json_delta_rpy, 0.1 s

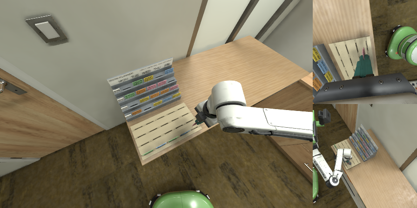R 653 -28 113, 0 0 -100, -93 -37 0, 1. Base. Head -4 62. Camera 506 190 596, 47 -4 -88, -8 -100 0

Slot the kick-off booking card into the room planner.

{"arm": {"position": {"x": 8.5, "y": 14.2, "z": 15.0}, "grip": 0.00}}
